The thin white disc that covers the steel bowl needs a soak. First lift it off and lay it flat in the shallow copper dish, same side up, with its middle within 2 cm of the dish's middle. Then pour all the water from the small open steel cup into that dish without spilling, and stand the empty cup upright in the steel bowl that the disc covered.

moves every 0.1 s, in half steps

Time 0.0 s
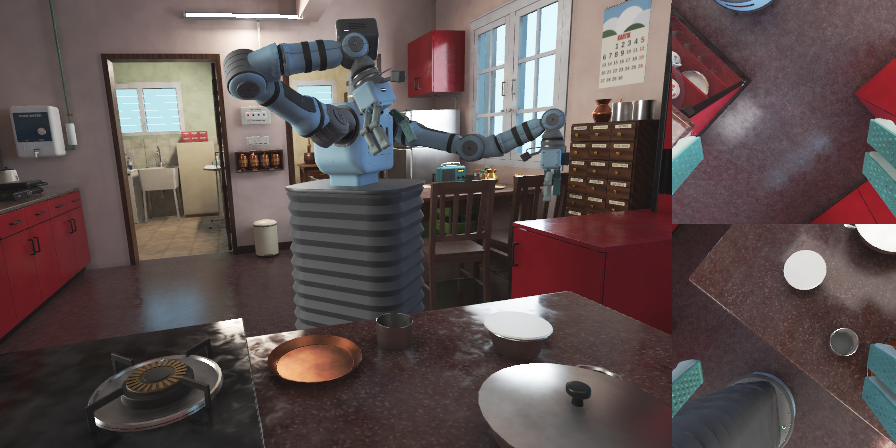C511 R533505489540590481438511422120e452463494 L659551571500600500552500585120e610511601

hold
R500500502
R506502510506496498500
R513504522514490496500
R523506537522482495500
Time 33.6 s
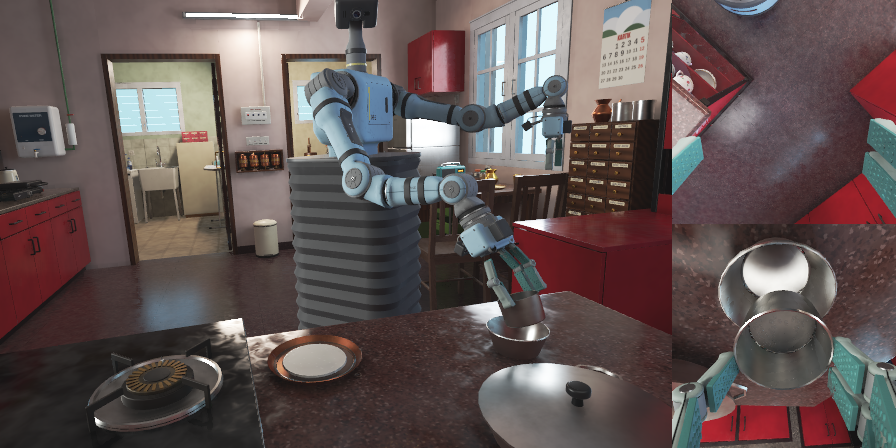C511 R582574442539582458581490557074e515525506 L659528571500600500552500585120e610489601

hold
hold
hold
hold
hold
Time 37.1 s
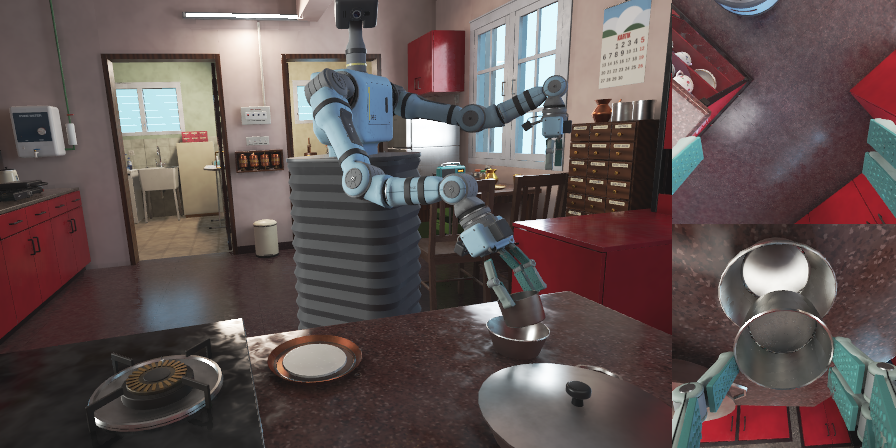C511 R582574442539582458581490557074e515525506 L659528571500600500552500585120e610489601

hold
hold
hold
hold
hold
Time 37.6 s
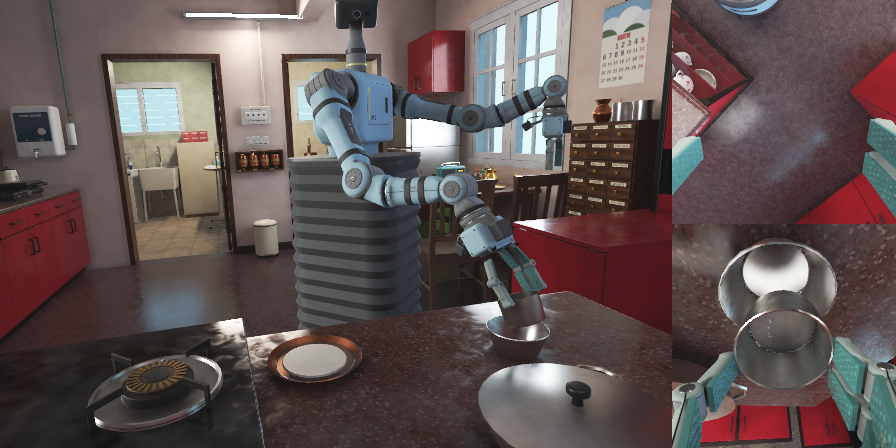C511 R582574442539582458581490557074e515525506 L659528571500600500552500585120e610489601

hold
hold
hold
hold
hold
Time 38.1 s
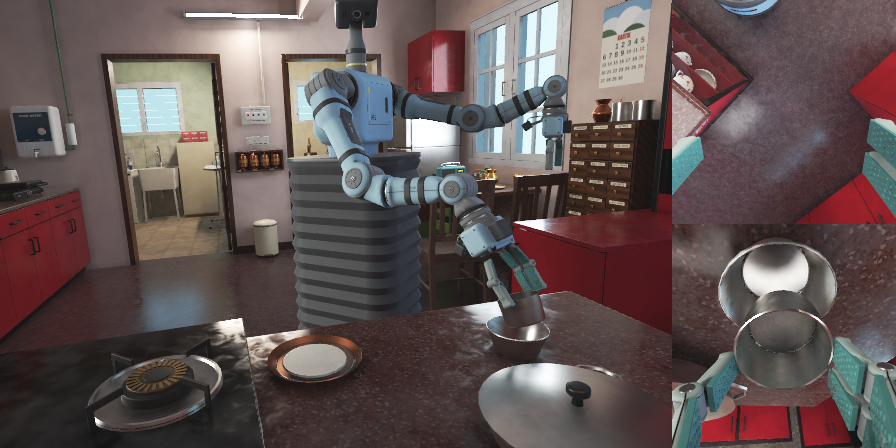C511 R582574442539582458581490557074e515525506 L659528571500600500552500585120e610489601

hold
hold
hold
hold
hold
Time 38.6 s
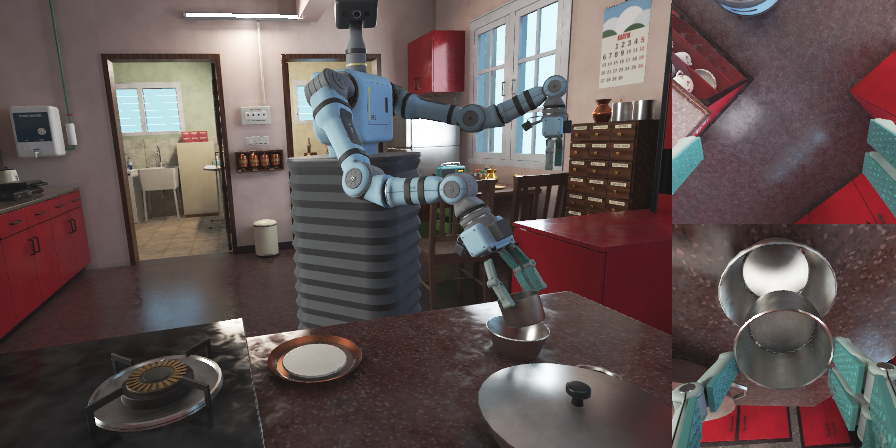C511 R582574442539582458581490557074e515525506 L659528571500600500552500585120e610489601

hold
hold
hold
hold
hold
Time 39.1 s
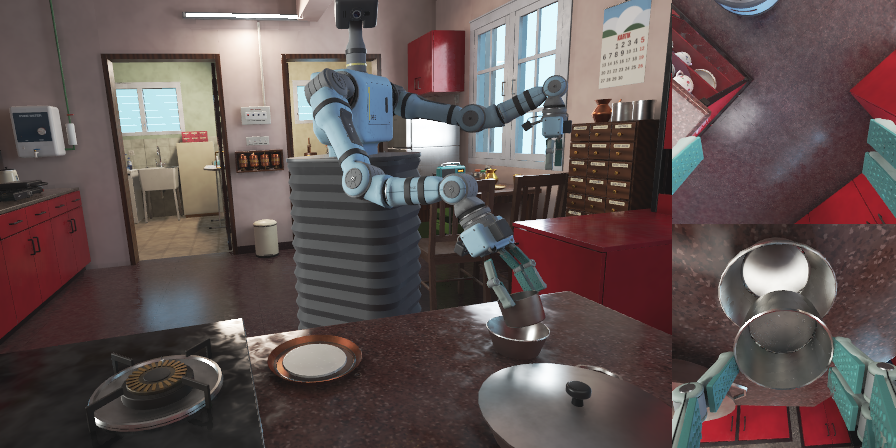C511 R582574442539582458581490557074e515525506 L659528571500600500552500585120e610489601

hold
hold
hold
hold
hold
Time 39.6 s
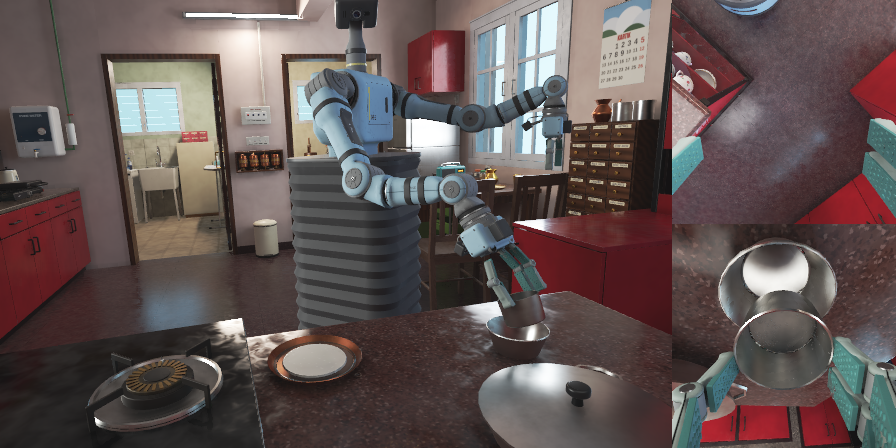C511 R582574442539582458581490557074e515525506 L659528571500600500552500585120e610489601

hold
hold
hold
hold
hold
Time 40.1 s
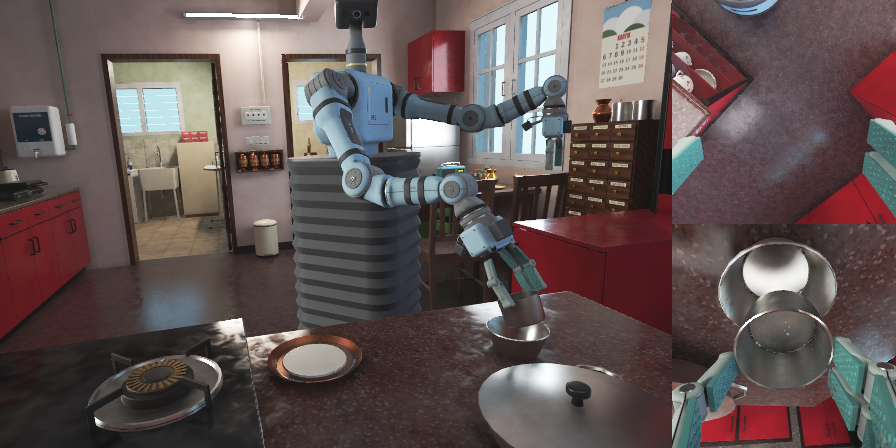C511 R582574442539582458581490557074e515525506 L659528571500600500552500585120e610489601

hold
hold
hold
hold
hold
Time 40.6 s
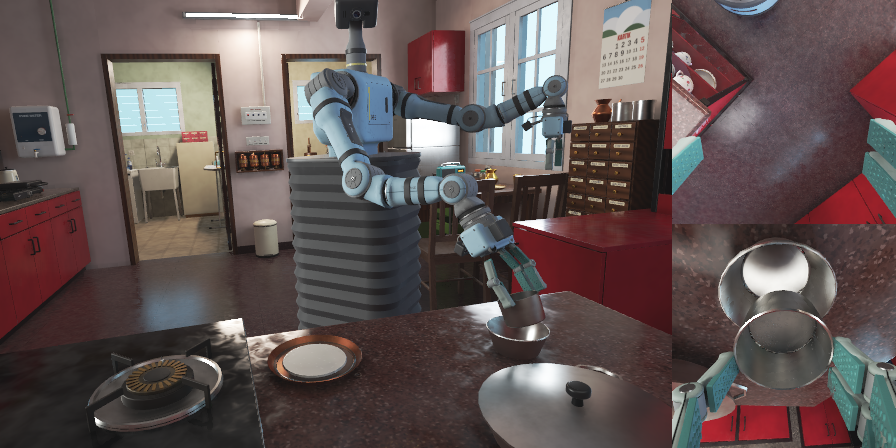C511 R582574442539582458581490557074e515525506 L659528571500600500552500585120e610489601

hold
hold
hold
hold
hold
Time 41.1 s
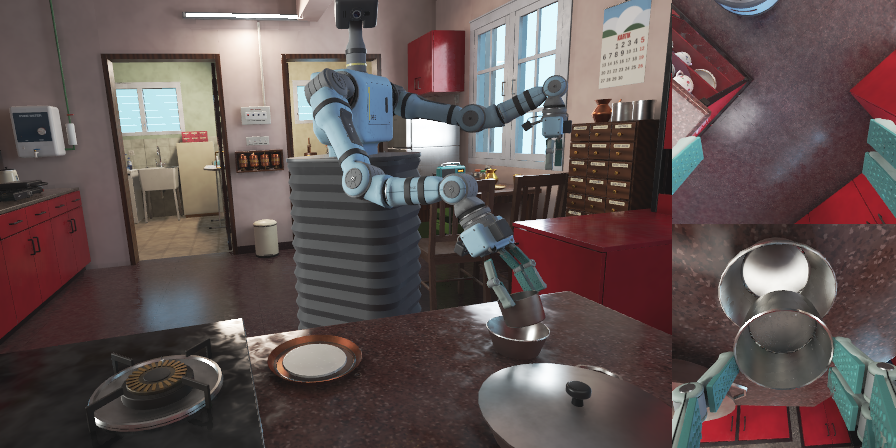C511 R582574442539582458581490557074e515525506 L659528571500600500552500585120e610489601

hold
hold
hold
hold
hold
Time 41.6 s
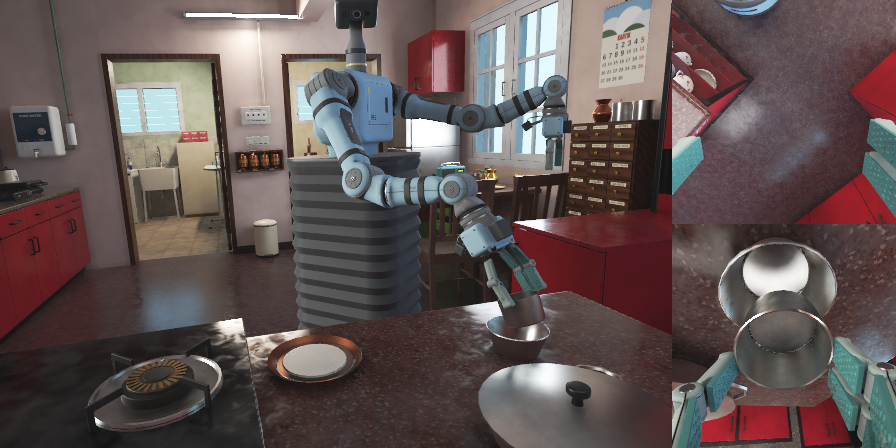C511 R582574442539582458581490557074e515525506 L659528571500600500552500585120e610489601

hold
hold
hold
hold
hold
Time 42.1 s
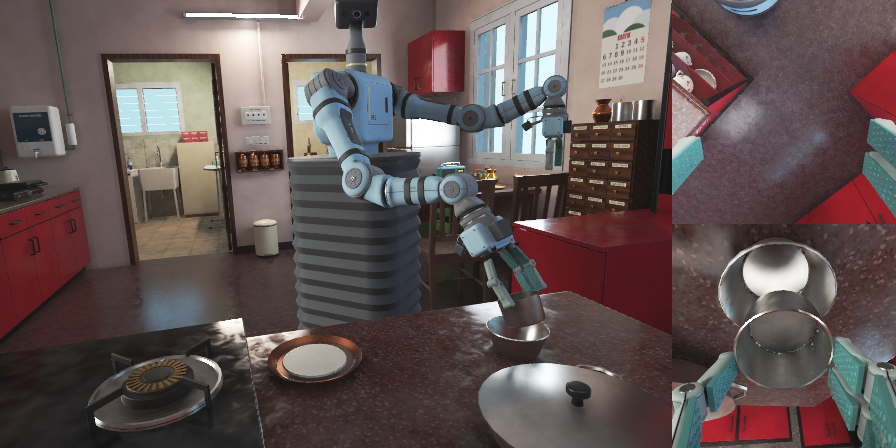C511 R582574442539582458581490557074e515525506 L659528571500600500552500585120e610489601

R500498500
L500504500
Re498510498 L500510500e500510500
Re496516498 L500514500e500516500
Re496522496 L500518502e500522500
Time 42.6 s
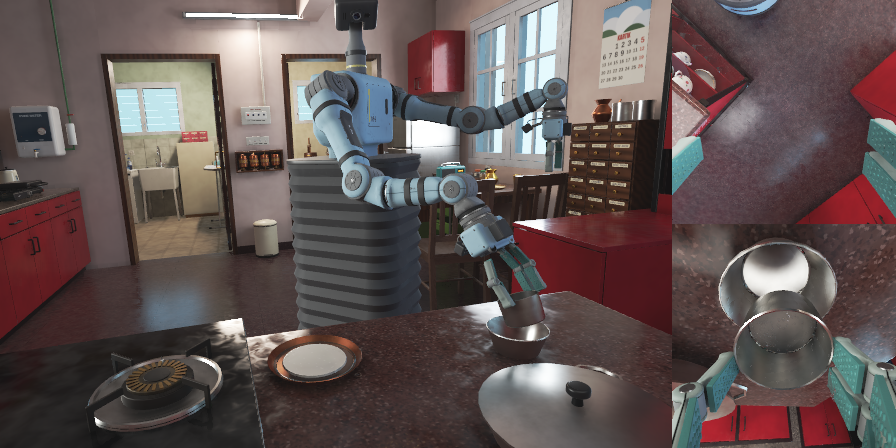C511 R582574442539582458581490557074e515527506 L659530571500600500552500585120e610491601

R500496500e496522496 L500522500e500524500
Re496528494 L498530500e500530500
Re496530494 L498532500e500534500
Re498532492 L500534502e500538500
R500498498e500534490 L500538502e500540500
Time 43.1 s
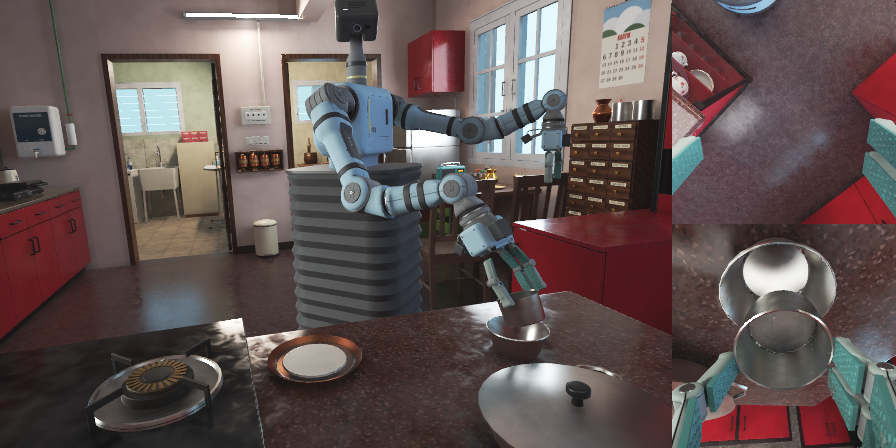C511 R582574442539582458581490557074e514535504 L659537571500600500552500585120e610499601

Re500534490 L500540500e500540500
Re502534490 L500540500e500540500
Re502532490 L500540500e500542500
Re504532490 L500542500e500544500
Re504530490 L500542500e500542500
